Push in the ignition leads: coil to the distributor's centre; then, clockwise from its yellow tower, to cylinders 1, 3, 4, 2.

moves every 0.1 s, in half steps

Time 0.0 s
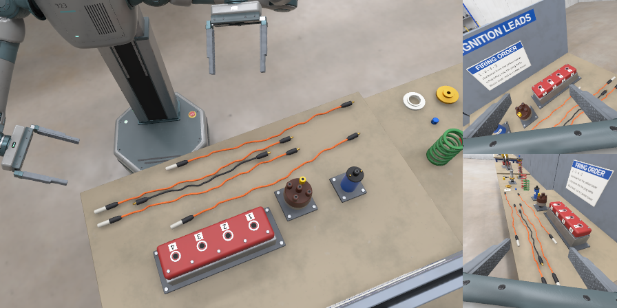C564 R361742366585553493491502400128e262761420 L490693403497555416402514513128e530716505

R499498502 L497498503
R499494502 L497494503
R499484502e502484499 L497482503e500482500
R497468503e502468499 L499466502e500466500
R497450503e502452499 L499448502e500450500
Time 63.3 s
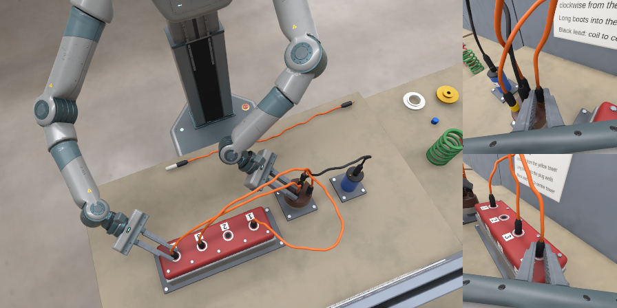C564 R436778300579549462457500410017e350722399 L533776345575556465458499409017e539696414

R501492504 L503494503
R501492504502500501500
hold
hold
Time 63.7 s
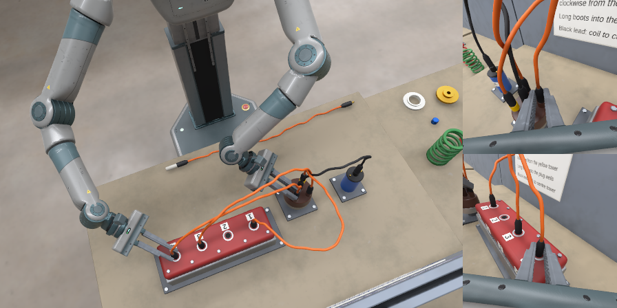C564 R436778300579550464458501409017e348721399 L533776345575557466458500409017e540694414

hold
R499492504500500500510 L501494504498500501510
R499492504500500500507 L501494504498500501507
R500496506 L501496504
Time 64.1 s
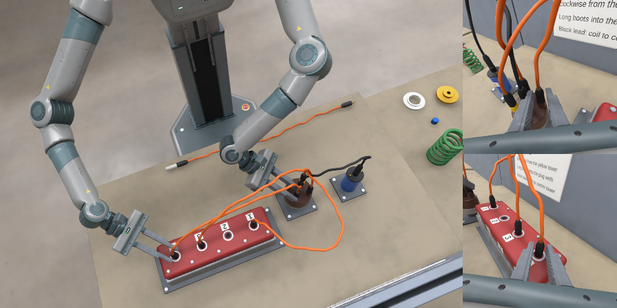C564 R436777300579550463458501409024e348720400 L533776345574557465458500409025e541694414

hold
R499498504 L499498502
R495494505 L493494506
R484484511 L483484513
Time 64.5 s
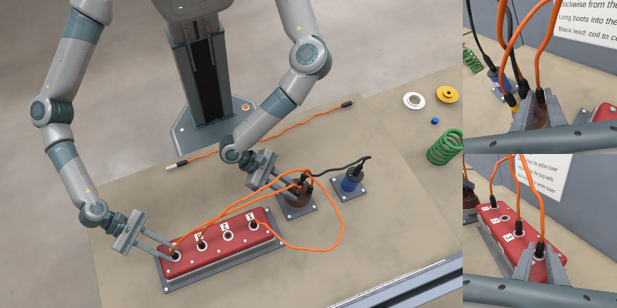C564 R436777300579550464458501409024e347720400 L533776345574557465458499409024e541694414

R472472518 L466472520
R455458527499500502500 L453460532504504499500e483478490
R443446536500498506500 L443454542508508500500e484470488
R442430547499494513500 L456456558518514499500
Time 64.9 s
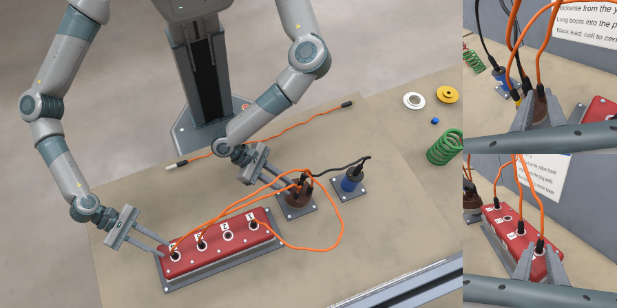C564 R429772304578551463458500409024e339715403 L526770349574558465456501410024e540690413

R450412559501492520500 L479466574529522498500
R464394568502488529507 L516478589539530498507
R481382576502486537500 L550490600547538498500
R495374580503486541500 L574498604551542497500
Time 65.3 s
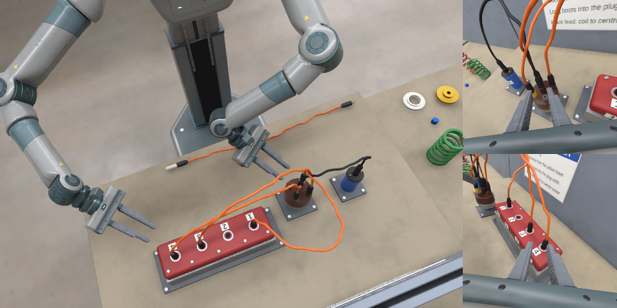C564 R422756313572562468463495407031e327698405 L525766362569564465443518420031e549683414

R502372584504484545500 L583504608555542496500
R508382591502484545500 L586504609555542497500e603448543
R511398601502484545500 L586504609555542497500e597444546
R512420613502484547500 L584504610555544497500
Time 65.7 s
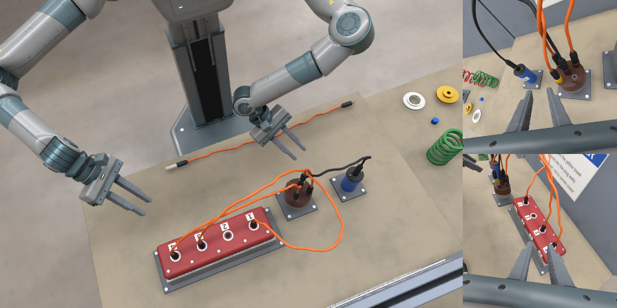C564 R423737328557578474474488404031e323684404 L539766379562572469426540446031e567674421

R514444627502484547500 L584506610555544497500
R517464638502484547500 L586506609555544497500
R518482649502484547500 L586506609555542497500
R520496652504482546500e545494453 L586504609555542497500e590482573
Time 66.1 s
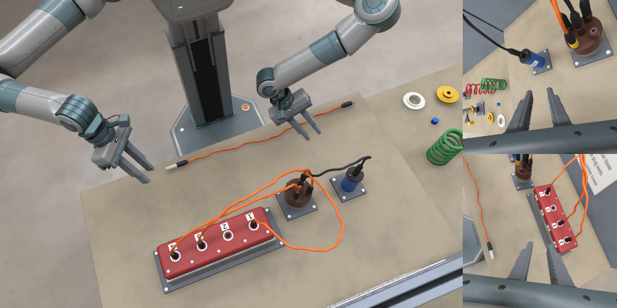C564 R425729350536591479486483402031e325680401 L553767397556579478418553481031e582666431

R518510649504482546500e563500441 L583504608555542497500e591498585
R518528636504482546500e579508431 L583504608555542497500e591510591
R515550618502484547500e595528429 L585506607555544497500e586518597
R512578596502484547500e603546431 L585506606555544496500e574514598
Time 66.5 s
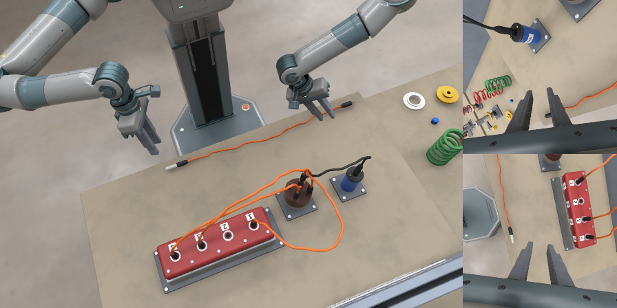C564 R428733372514598483499483402031e335681391 L567768414554584490418555519031e597666446

R510604576502484547500e610564439 L583508606553544496500e569518593
R508626560504484546500e611560445 L577518601553544496500e558528590
R507638550504484546500e614548448 L574532596553544498500e546536579
R504646545502484545500e621536451 L567554587555544497500e532550564
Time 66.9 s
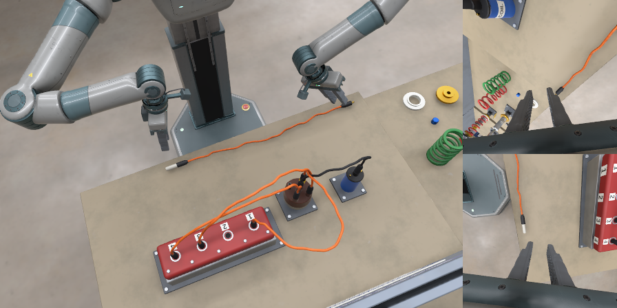C564 R429750382492598484511485402031e353690381 L578770429554584500427547550031e608670462

R503648541502482545500e630530452 L563572580555544496500e517558547
R502648539502482545500e642530457 L558588576555544496500e506570531
R502648539502484545500e651536467 L555594572553544496500e500576525
R501640535501486541500e648544481 L549594567551542497500e497580526
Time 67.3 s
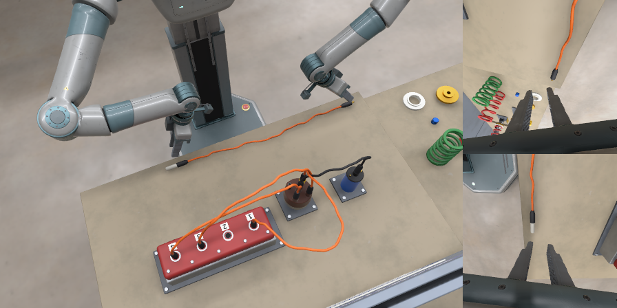C564 R430775389468593484524492403031e376696374 L589783442557581512444527578031e610681469

R501626533502486537500e632558497 L546586562547538498500e493570519
R499602527502488531500 L537570552539532498500e492554510
R499576521502492522500 L527550538529524498500e493538506
R499546513499494513500 L515530523516516500500e495526505
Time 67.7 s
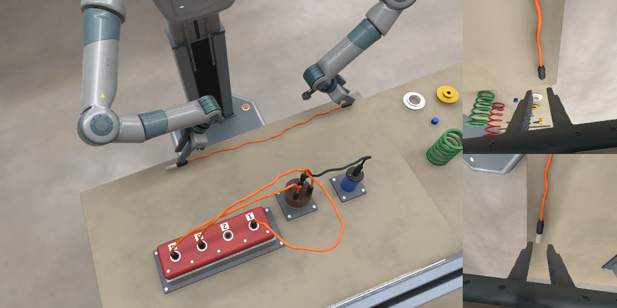C564 R431797394449584482532499405031e395705374 L597798452563575521464504593031e609691471

R498524509 L505514511508508500500e497516503
hold
R499502502500500500500
hold
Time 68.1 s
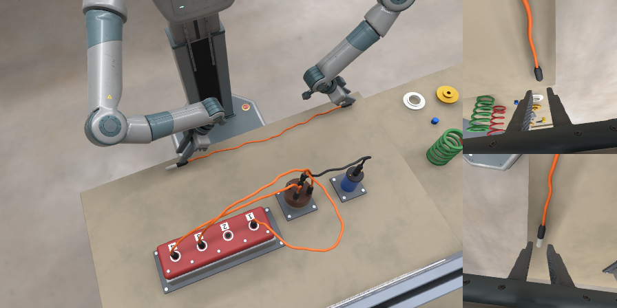C564 R431800395447582481534499406031e398708375 L598800453563574521468500595031e609693472

hold
hold
hold
R496498499 L496498501
R494500500 L494498500
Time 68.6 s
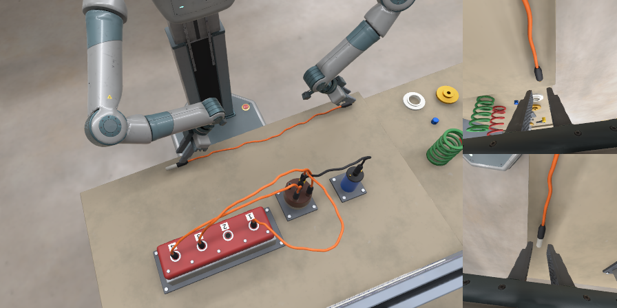C564 R431800395447582481533500406031e398708375 L598800453563575521468500595031e609693472

R494500500
hold
hold
hold
R498508501 L498506501
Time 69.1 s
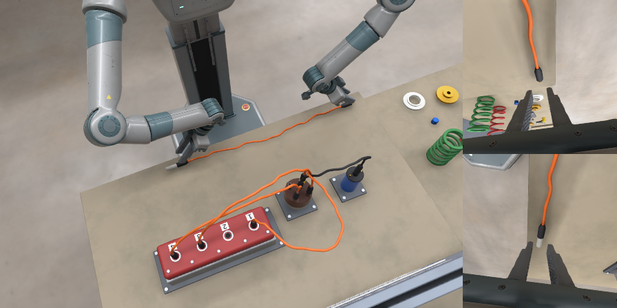C564 R430800394447582481533500406031e397708375 L598800453563574521468500595031e609693472

R496518501 L497516503
R496536501501500502500 L495534504
R496550501 L493548504500498500500
R496556501499500502500 L494554502
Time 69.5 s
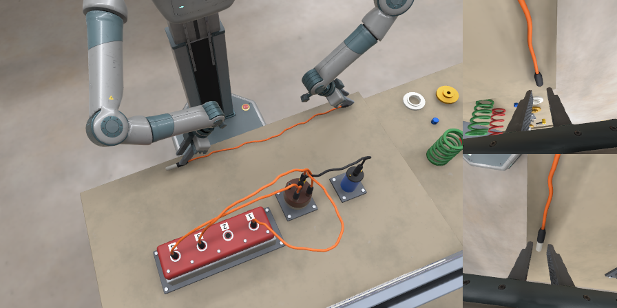C564 R430804394446582481533500406031e398710377 L597803453563574521467500595031e608696471

R498552501 L494552502
R499540502 L496538501500500500500
R498526501 L497526503
R496514501 L499512502
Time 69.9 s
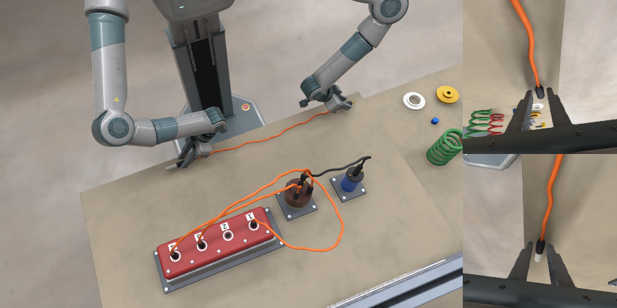C564 R430812394445581481533500406031e400715379 L597812453563574522467500594031e605701469

hold
hold
R498500501500500500469 L498498501500500500469
hold
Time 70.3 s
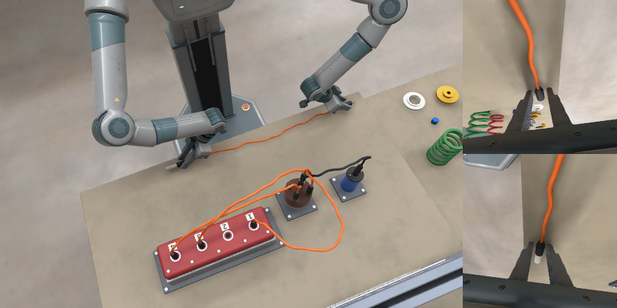C564 R430813394445581480533500406018e400715379 L597813453563574522467500594026e605702469

hold
hold
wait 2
R499490502 L498488501
R500480500499500498500 L496476501498498501500
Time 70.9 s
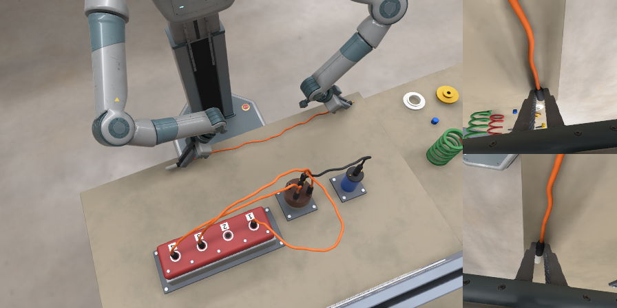C564 R430813394445581481533500406017e400715379 L597813453563574522467500594017e605702469

R499462498498502494500 L493452498494494502500
R502448493499506488500 L486432493486488502500
R507430488497510480500 L467414478474476503500
R512418476495514472500 L446406463464468506500e520454513
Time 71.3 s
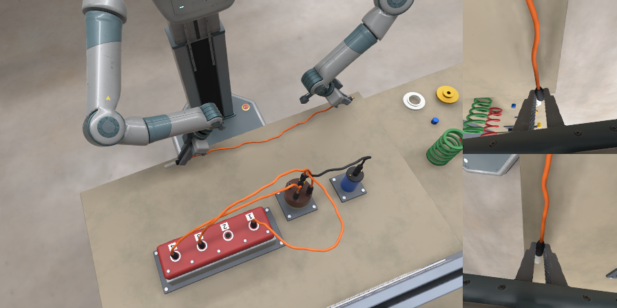C564 R431804393451585481530496405017e395710376 L594802451560578520459508591017e608696472

R517408464494518464500 L423406446455460508500e510462499
R522402452493522458500 L406408436451456509500
R530398442491524453500 L394412429449454510500
R534398435491526451500 L389414427446452508500
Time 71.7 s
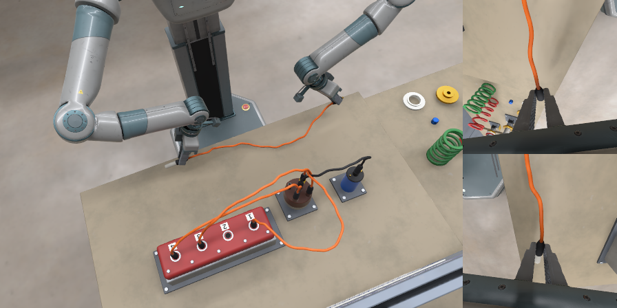C564 R435788385470594482516486402017e381698374 L579787440552585511437529572017e610691472

R536396428490526449500 L389414427446452508500
R536396426490526447500e398434515 L389414428447452510500e473500447
R536400426490526447500e402442522 L389418427445452511500e468496436
R538404426490526447500e408452527 L392422424445452511500e457478416
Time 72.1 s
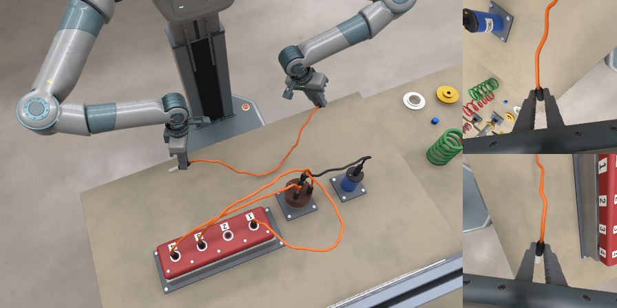C564 R441772372496598480495479402017e364687376 L560773428546589497419543540017e606691464

R541414421490526447500e417468531 L398436414444452509500e446464401
R542426416490526447500e426480533 L403450404446452508500e438456393
R544442409489526445500e438494531 L411468392447452510500e429468399
R547456404489526445500 L415478384445454511500e426488410
